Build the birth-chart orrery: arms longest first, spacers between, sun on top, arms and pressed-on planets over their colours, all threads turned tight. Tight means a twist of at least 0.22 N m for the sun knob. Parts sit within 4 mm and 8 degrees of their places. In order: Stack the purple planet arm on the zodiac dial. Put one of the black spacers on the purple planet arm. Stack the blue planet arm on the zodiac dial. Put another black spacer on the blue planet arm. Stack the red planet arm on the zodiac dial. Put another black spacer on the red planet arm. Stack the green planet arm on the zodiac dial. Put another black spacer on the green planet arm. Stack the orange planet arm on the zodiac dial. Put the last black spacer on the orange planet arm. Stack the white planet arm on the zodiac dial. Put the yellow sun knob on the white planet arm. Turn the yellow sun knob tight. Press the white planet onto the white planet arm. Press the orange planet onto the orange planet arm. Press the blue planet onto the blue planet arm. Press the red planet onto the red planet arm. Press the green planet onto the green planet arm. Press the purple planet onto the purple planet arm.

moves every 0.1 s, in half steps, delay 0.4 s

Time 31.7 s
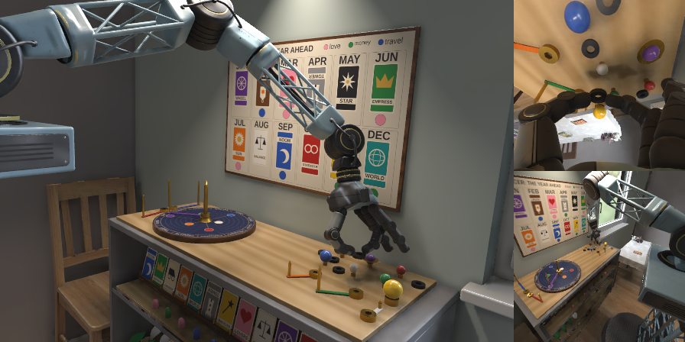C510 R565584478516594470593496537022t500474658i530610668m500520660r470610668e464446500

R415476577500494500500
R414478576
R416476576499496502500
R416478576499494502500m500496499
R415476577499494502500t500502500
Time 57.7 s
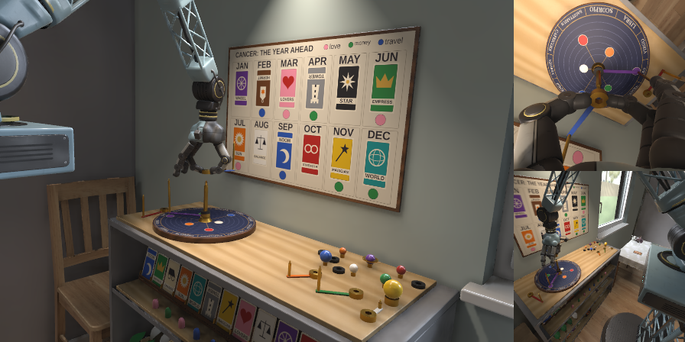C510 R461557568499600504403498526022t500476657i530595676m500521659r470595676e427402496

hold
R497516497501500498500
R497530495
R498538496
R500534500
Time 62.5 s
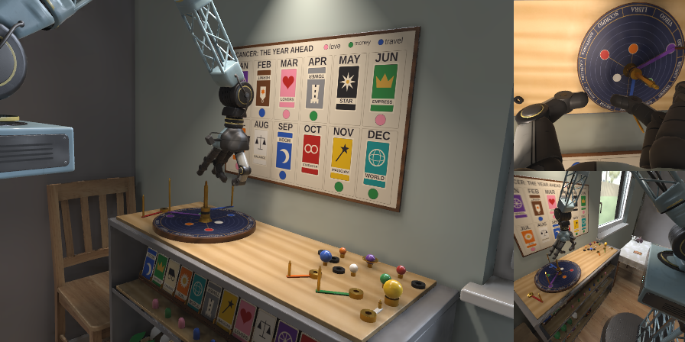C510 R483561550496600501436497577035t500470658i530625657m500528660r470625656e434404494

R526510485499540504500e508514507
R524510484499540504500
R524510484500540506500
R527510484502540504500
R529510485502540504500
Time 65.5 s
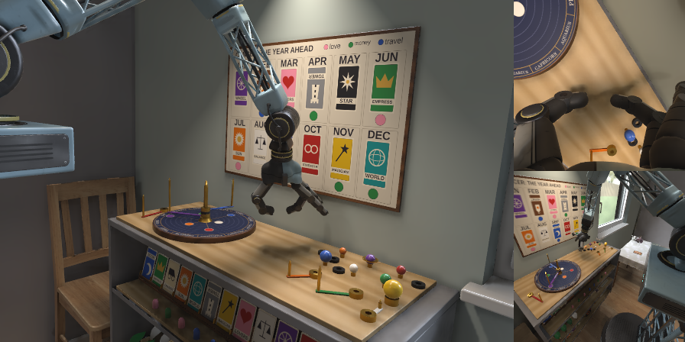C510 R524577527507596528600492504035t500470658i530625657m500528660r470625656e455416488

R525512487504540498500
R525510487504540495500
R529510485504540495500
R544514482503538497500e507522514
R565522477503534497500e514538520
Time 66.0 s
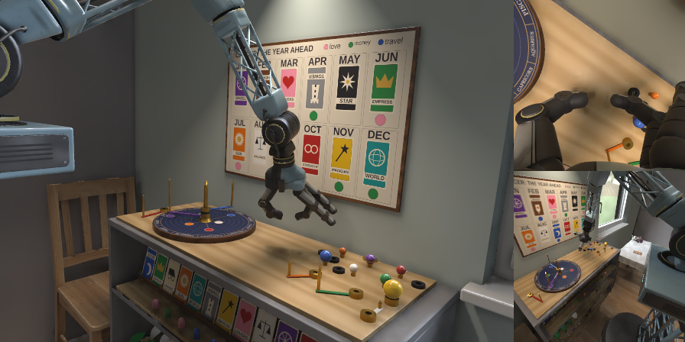C510 R530580523517595527594492467035t500470658i530625657m500528660r470625656e456418489

R578528477503524497500
R579526478501514498500
R562518483
R540512490
R521506494
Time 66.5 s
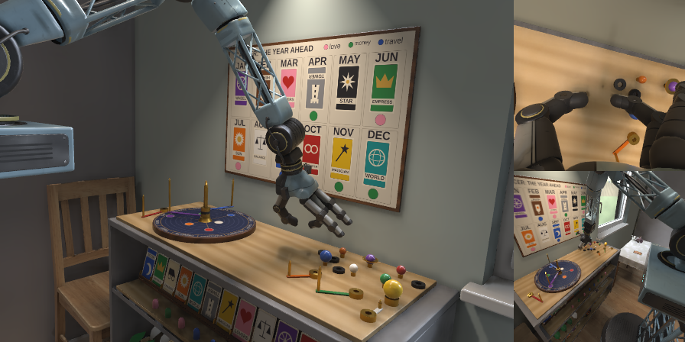C510 R541584519527594522580491441035t500470658i530625657m500528660r470625656e458422491

R511502496
R506500500
hold
hold
hold
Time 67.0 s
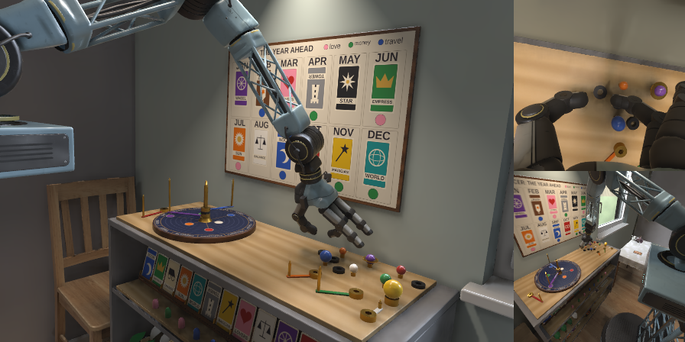C510 R553588515528594522578491438035t500470658i530625657m500528660r470625656e464432492

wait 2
R503522497500494497500
R507544492500488497500
R506558490500490500500
R502552494500494500500
R499538502e518526494
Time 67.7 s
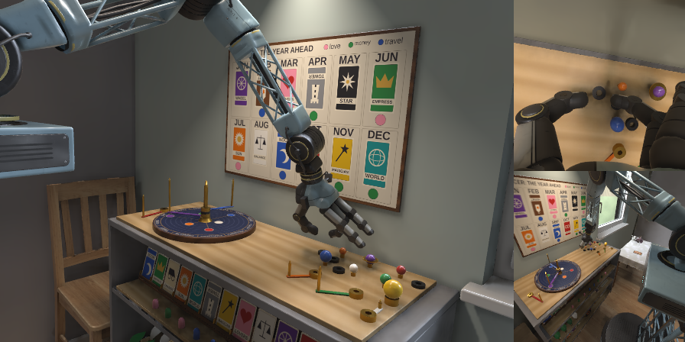C510 R554588516528593522578491439035t500470658i530625657m500528660r470625656e464432492

R499524502
R501514498
R501508498
hold
hold
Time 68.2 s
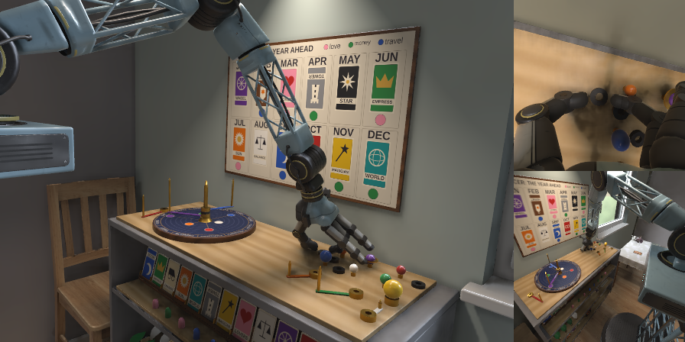C510 R554601515528593523582490444035t500470658i530625657m500528660r470625656e472440488

R500506497t500499501
hold
hold
R501504496t500500501m500498500
R500502494t500504501m500495500
R500500494m500495500
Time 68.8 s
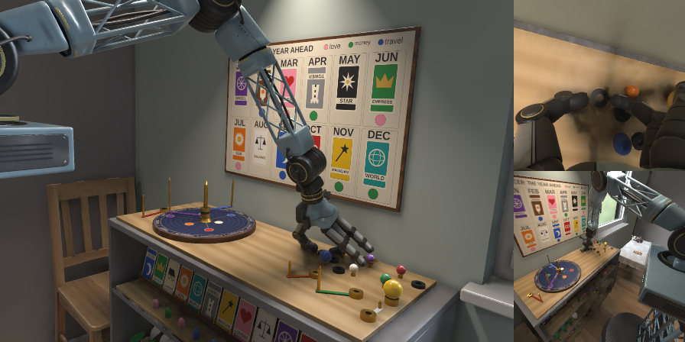C510 R554601515527593524582490444034t500470657i530625657m500528660r470625656e472440488

Rt500504501m500495500
Rt500503501m500495500
Rt500503500m500495500
Rt500498500m500499500
Rt500500499i500498502m500496498r500497502
Rt500502498i500493506m500494496r500493506
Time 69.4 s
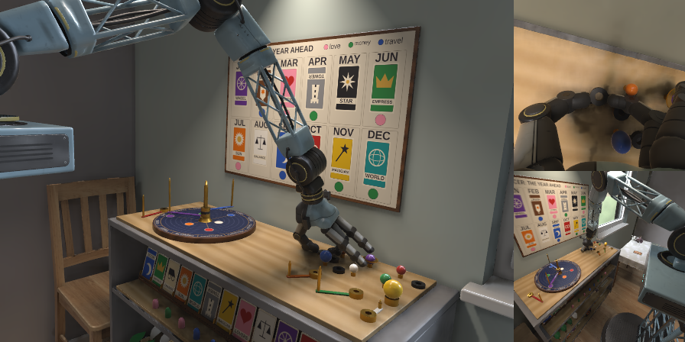C510 R554601514527593523582490444025t500474658i530625657m500522660r470625656e472440487

R500500500i500493506r500493506
R500490500t500503499i500492506m500494497r500492506
R500478500t500502500i500492506m500496499r500492506
R500464500i500492506r500492506
R500458500i500493505m500497499r500494504
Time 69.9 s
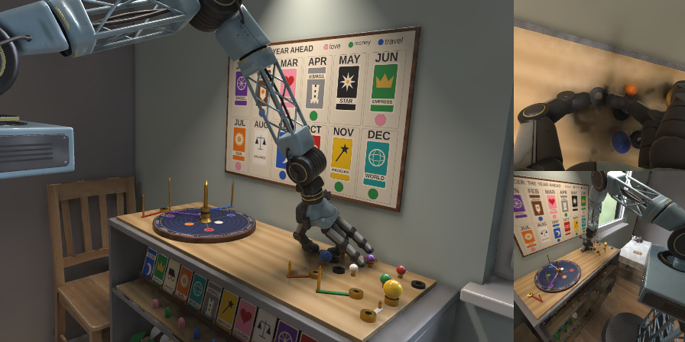C510 R555601514528593523582490444024t500474657i530620661m500521660r470620661e472440487

R500464500
R500476500i500499501r500499501
R500486500
R499492502
Ri500502498
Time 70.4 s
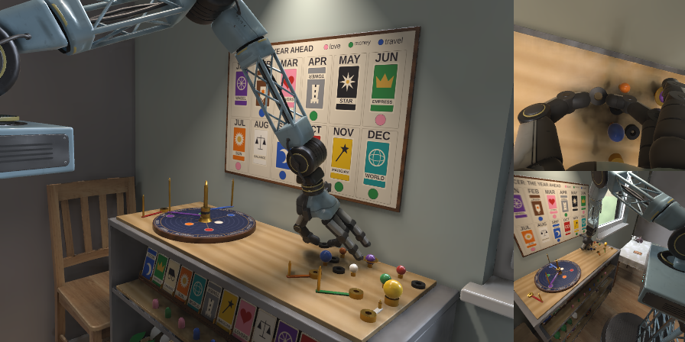C510 R555593514528593523582490444024t500473658i530609669m500521660r470609668e469434488

hold
hold
R475490513500494500500i500499500r500500499
R450480528500486500500
R425470544500480500500e467454501
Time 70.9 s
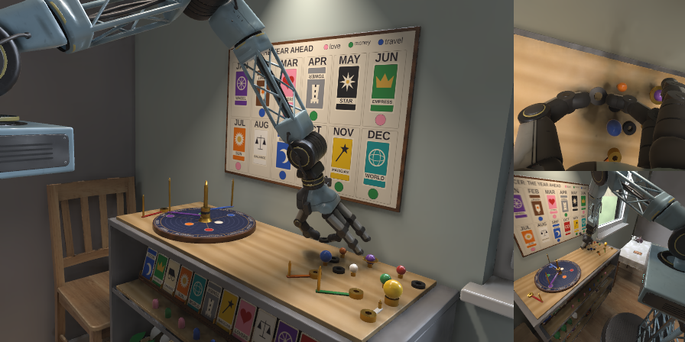C510 R554591514528593523582490444024t500473658i530611668m500521660r470610669e468433488

R414468548500478500500e462452504
R408466555500476500500
R406464554499474502500t500503498i500498502m500496498r500498502
R405466553499474502500i500496503m500495498r500496503
R406466554500474503500t500504498i500494504r500494504
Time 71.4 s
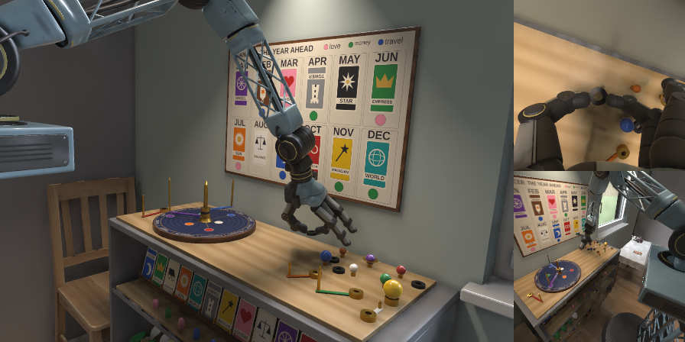C510 R541586522525593527588489454024t500473658i530610668m500521660r470610668e462425488

R406466554500474503500i500492504m500494497r500492505
R409464554500474503500i500493504r500492504e448462511
R406466554500474500500i500493503m500495498e447466513
R408466555500474500500t500503499i500498501r500498501
R406466554500474500500t500502499i500503498m500497499r500504498
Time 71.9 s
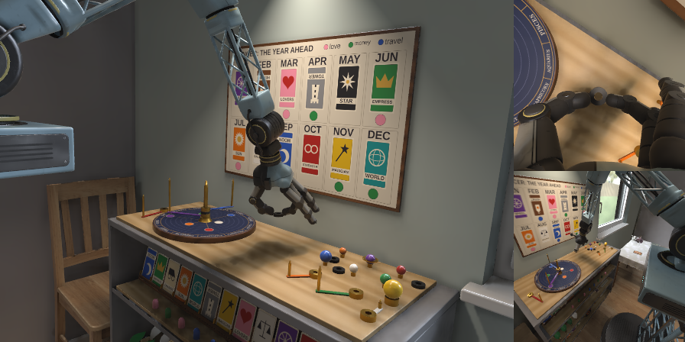C510 R517577535518593531596489475024t500474658i530604672m500521660r470604672e452413488

R408466552499476502500i500508496r500507496
R408466555499476502500i500508496r500508496
R408466555500474503500i500507496r500506496
R408464555502474501500
R410466552500476500500i500503498r500503498e437478515
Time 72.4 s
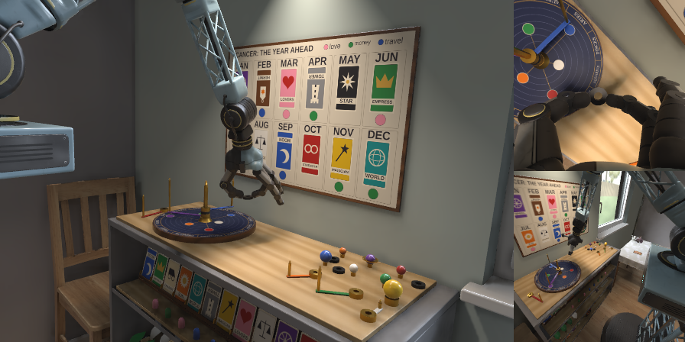C510 R493568549511593534599489497024t500474658i530602672m500521661r470602672e438404490

R419468549500478500500r500502499e437482517
R428474544499480502500e449486514
R451482529499486502500e468492507
R470488516500492500500r500501500e480494501
R485494508502496501500e492498501
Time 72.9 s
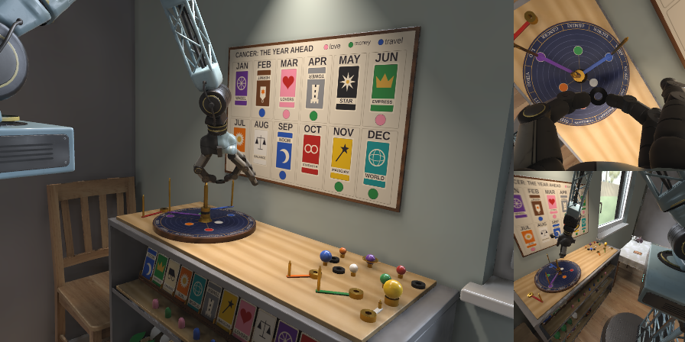C510 R470559563504593536598489519024t500474658i530609668m500521661r470610668e423398493

R490496505502496501500e496498502
Re499500502
R499500502
Rr500501499
hold
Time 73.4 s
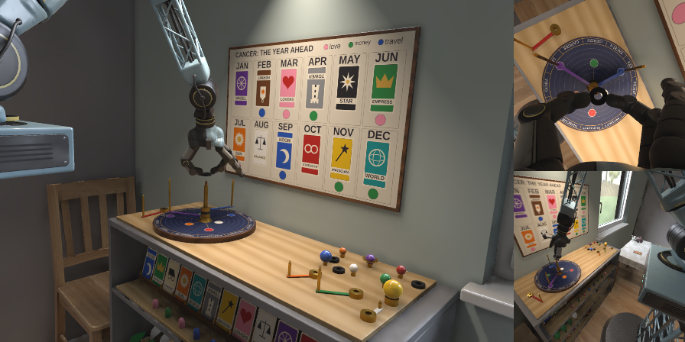C510 R462556567500593536596490526024t500474658i530609668m500521661r470611668e417396494

hold
R501516498r500499500
R500532500
R502540501499500502500
R502534501
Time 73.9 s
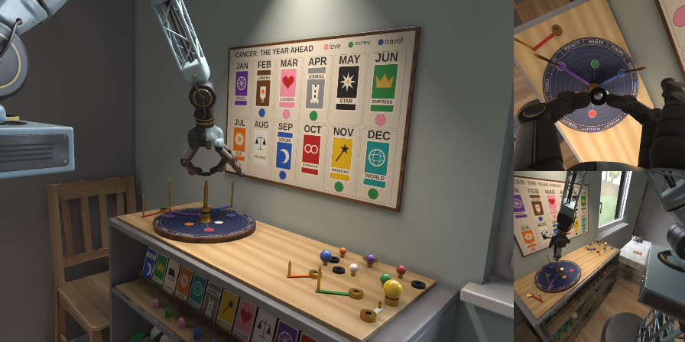C510 R461556568500593536596490527024t500474658i530609668m500521661r470612667e417396495

R501532498
R500534500
R500546500
R500558500
R500566500
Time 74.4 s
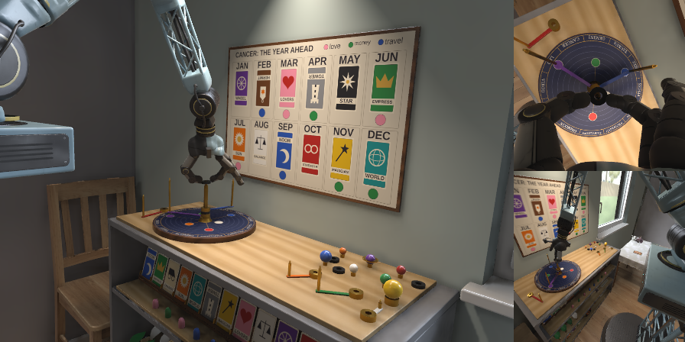C510 R462565568500594535596490527024t500474658i530609668m500521661r470610668e423401497

R501564498
R501552498t500502500m500496499
R500536500t500503499i500499501m500496498r500499501
R500520500m500497499
R500512500t500502499i500501500
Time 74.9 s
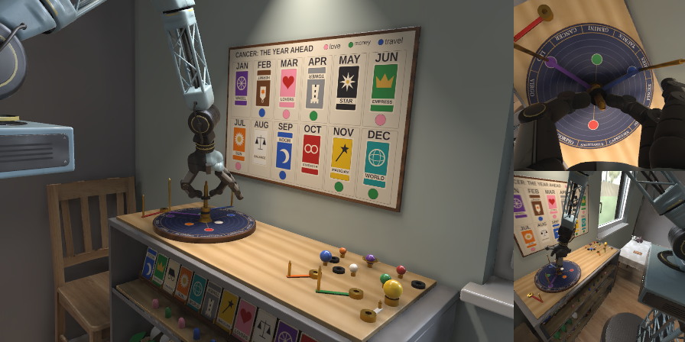C510 R462578568500594535596490527022t500474658i530609668m500520660r470610668e432408499

hold
Rr500501500
Rm500496498r500501500
Rt500503499m500495498r500498501
Ri500498501r500498501
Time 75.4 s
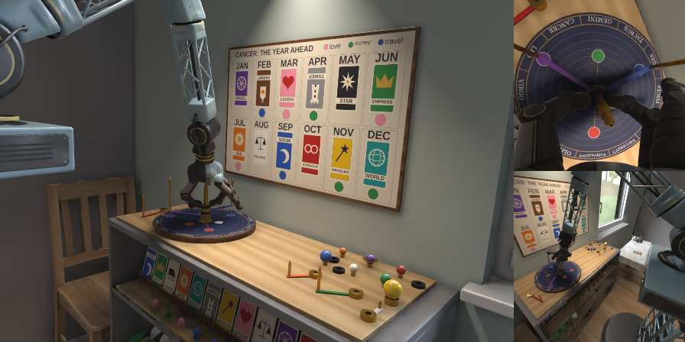C510 R462585568500593536596490526022t500475657i530611668m500520660r470609669e442415498

Rt500502499m500496498
Rt500501500i500500499m500498500r500502499
Rt500499500i500502499m500501500
R501502498
Rt500498500
Rt500498500m500502500
R500496500t500496500m500504500
R500472500t500494500i500504497m500508500r500505497
R500444500t500496500i500509493r500509493
R499418502t500499501i500510492m500504500r500510492
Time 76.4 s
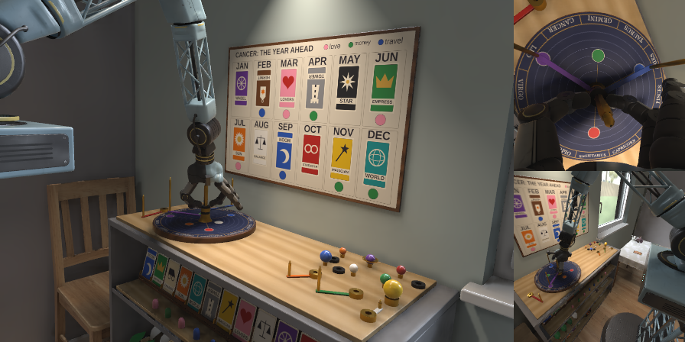C510 R462585568500593536596490526024t500474657i530611668m500521660r470610668e443415498

R497410500i500509493m500501500r500509493
R496406502498502499500i500506495r500506495
R491412508r500504497
R469436526493506499500i500502498e400470515
R449468544487510497500r500501499e396494535
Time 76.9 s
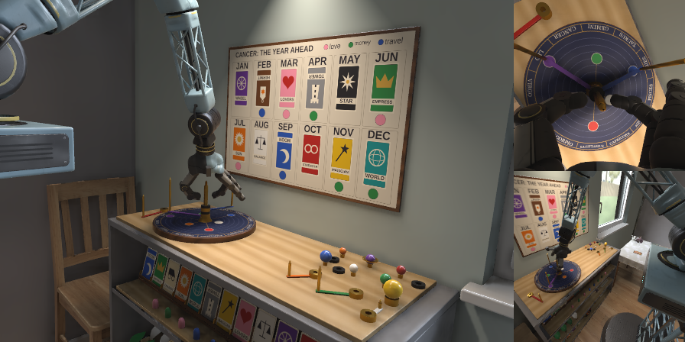C510 R462573568500593536596490527036t500469658i530619662m500528660r470619662e429405497

R436490556484514497500e396512548
R432502558485516495500e399522550
R432508558484516494500r500502498e402530553
R425512562483516496500r500503497e405538553
R421514567481518497500e410546549
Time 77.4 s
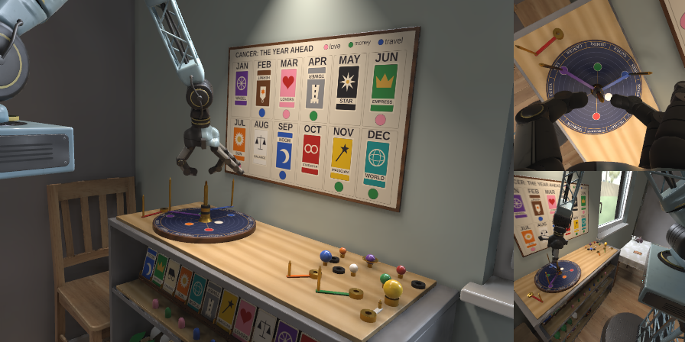C510 R454557574502595531597490522036t500469658i530624657m500528660r470623658e406398501

R418514572481518497500e409556551
R415514572481520497500
R417524571481520497500
R423540565483518498500
R446560548487512500500
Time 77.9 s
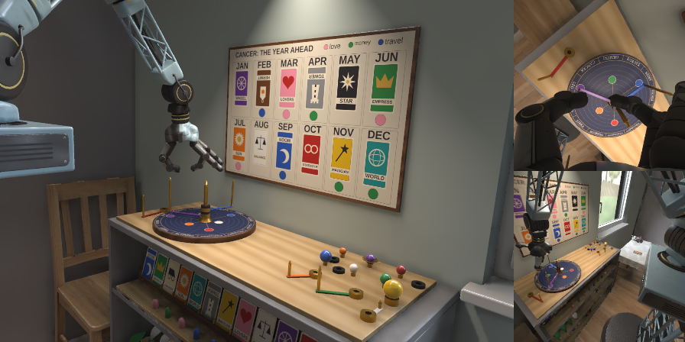C510 R436559589508598516599490509036t500469658i530625657m500528660r470622659e383409514

R472580526494506500500
R491588508499502502500
R499586502
R501568498
R500546500
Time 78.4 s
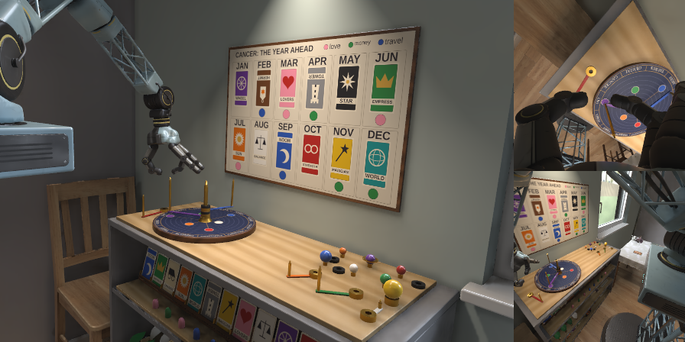C510 R418567603511599500599489496036t500469658i530625657m500528660r470622659e368425524

R500524500
R500514500
hold
hold
hold
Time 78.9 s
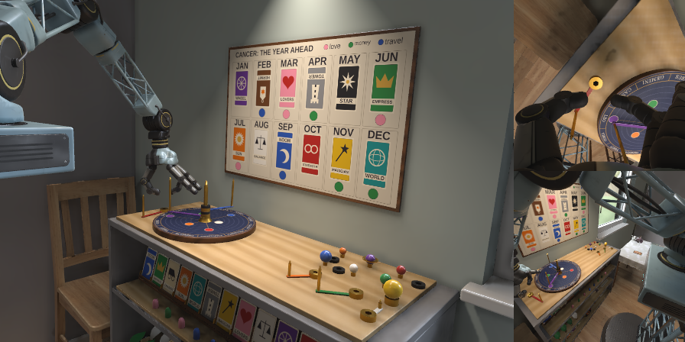C510 R417586604510599499599490496036t500469658i530625657m500528660r470622659e369438531

hold
hold
R501524498
R501548498
R501562498
R500554500
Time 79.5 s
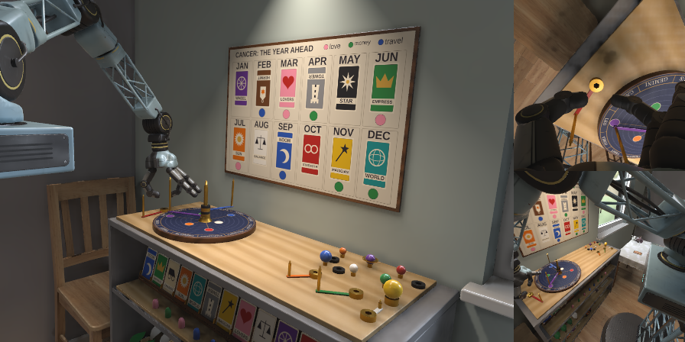C510 R417588604510599500599490496036t500469658i530625657m500528660r470622659e369439531

R498540499
R500524500
R500514500
R501508498r500502498
R501508498r500502498
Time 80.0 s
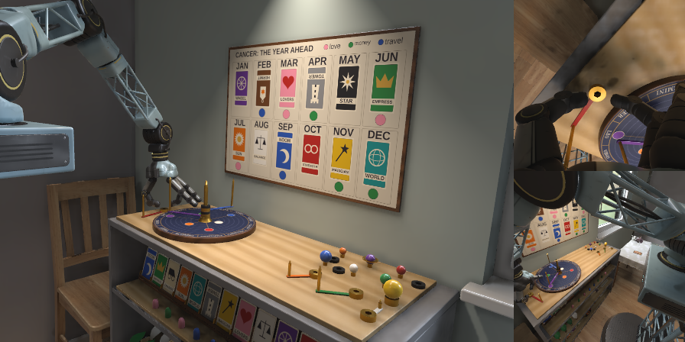C510 R417598604510599499599490496036t500469658i530625657m500528660r470622659e371447534

Rr500503498
Rr500503497
Rr500503497
Rr500501498
Rt500499502r500499500
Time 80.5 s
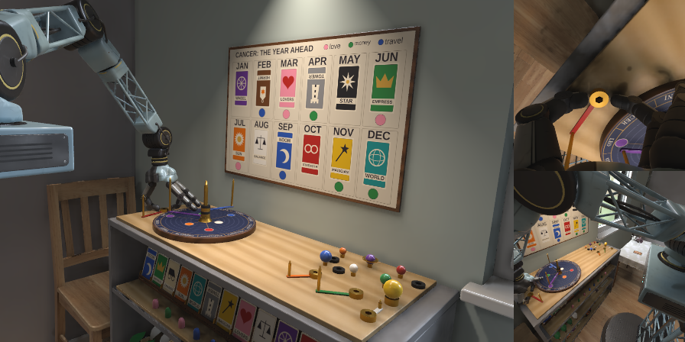C510 R417601604510599500599490496035t500470657i530625657m500528660r470624658e371449535

Rt500500501m500498500r500499501
R503504500t500504501m500495500
R503502500m500495500
Rm500495500
Rt500503501m500495500
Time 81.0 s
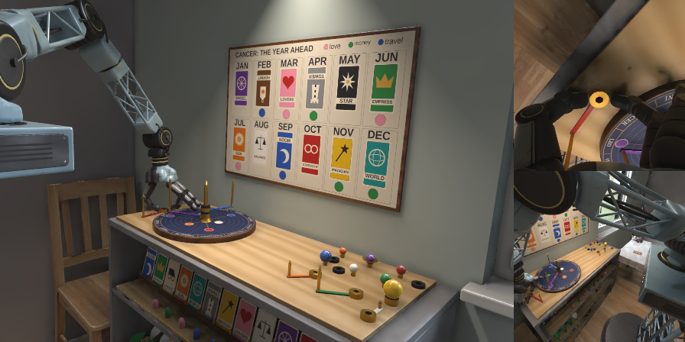C510 R417602604510600500599490496035t500470657i530625657m500528660r470625656e372449535

Rt500498501m500499500
Rt500505497i500497503m500489494r500496503
Rt500512494i500493506m500479488r500493506
Rt500517491i500493506m500472482r500493506
Ri500492506m500474484r500492506
Rt500519491i500492506m500473485r500492506
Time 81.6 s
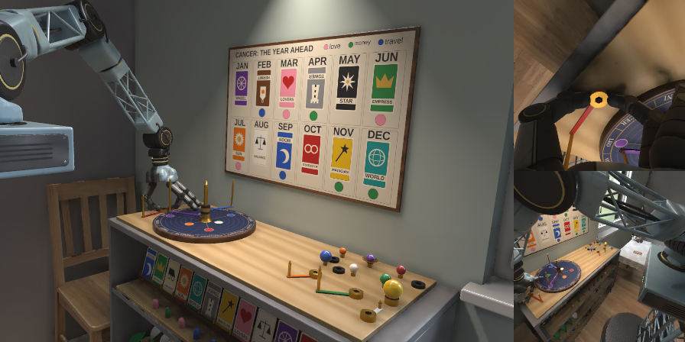C510 R417601604510599500599490496025t500473657i530624657m500522660r470624657e371449535

R498502499500502500500i500492506
R498500499i500492505r500492506
R500488497i500492505m500472484
R500472497t500518490i500492505r500492506
R498460499i500492505m500472483r500492506
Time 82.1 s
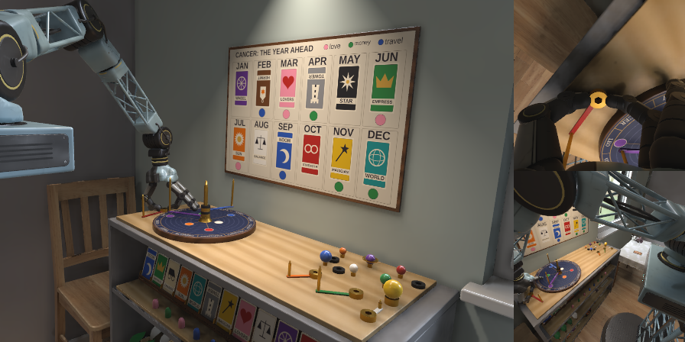C510 R417601604511599499599489495022t500475657i530613666m500520659r470621660e370449535

R500460500i500492505r500492505
R500468500r500492505
R501478498r500492505
R501486498i500499500r500492505
R500492500r500492504
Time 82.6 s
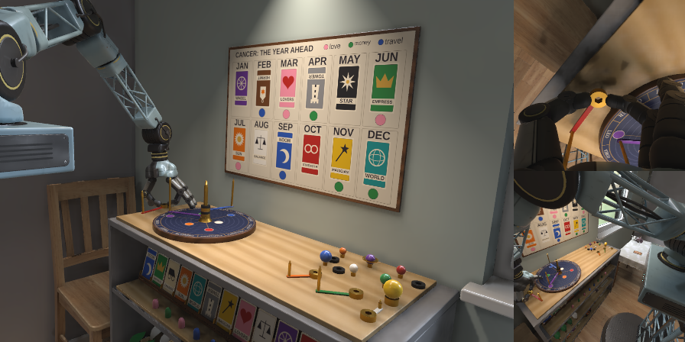C510 R417596604511599500599489495022t500475657i530604672m500520659r470612667e370446534

Rr500492504
Ri500497501r500494503
hold
hold
R500472500i500497501
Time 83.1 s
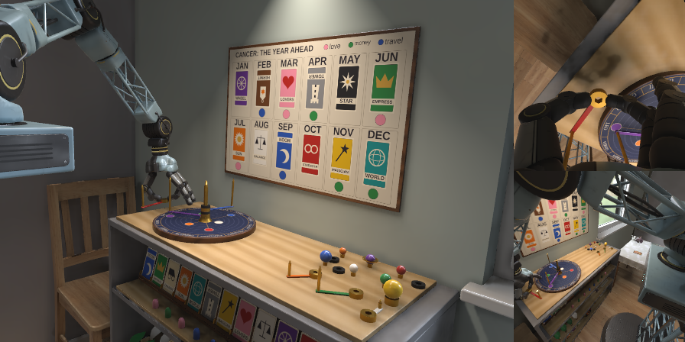C510 R417592604511599500599489495022t500475657i530599675m500520659r470598674e370442532

R500444500
R500418500
R504414495500498500500e488446474
R516412487499492502500
R528418474499484502500
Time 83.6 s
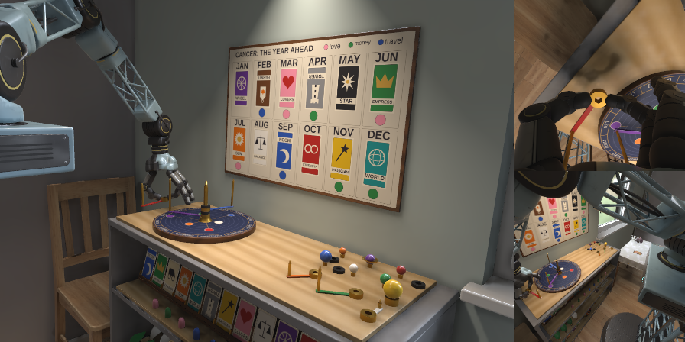C510 R417587604511599500599489495022t500475657i530595676m500520659r470595676e369438531

R551426459499474502500
R563440448499466502500
R568448442497462503500
R568452442497462503500
R568452442499462502500
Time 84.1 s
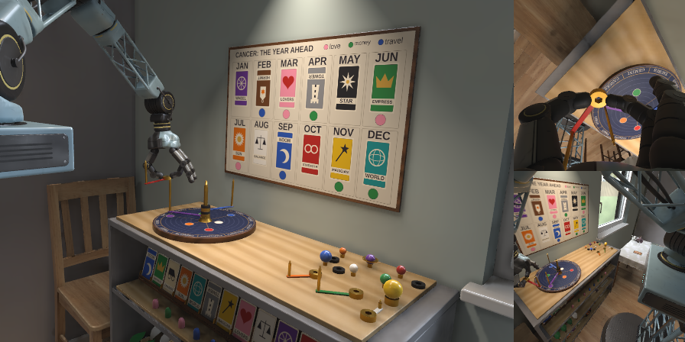C510 R421567601510599501599490503022t500475657i530594676m500520659r470595676e370425525

R568452442499464502500
R568450442499464504500
R571450442497462503500t500519489m500472484
R571452442497462503500
R565458445499464502500
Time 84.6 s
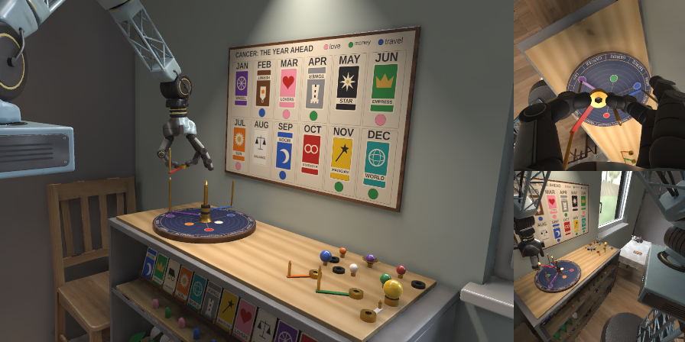C510 R438554587508600504593491535022t500475657i530594676m500520659r470595676e385409514

R560486451499468502500
R551520459499474502500
R531550476499484502500e534522513
R513560490e520530525
R500550500
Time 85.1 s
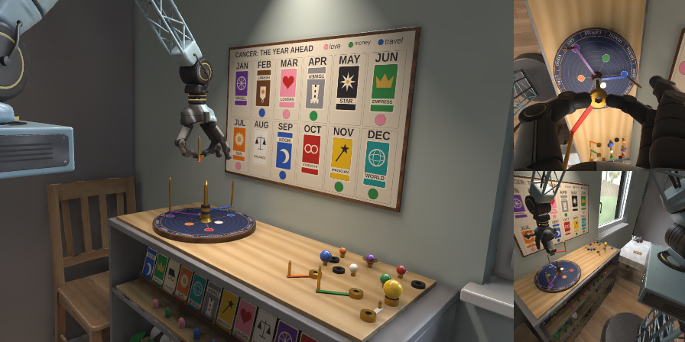C510 R456543573505600505577493564022t500475657i530594676m500520659r470595676e401397501

R498534499498500499500
R500518500
R498510499
R500504500
hold
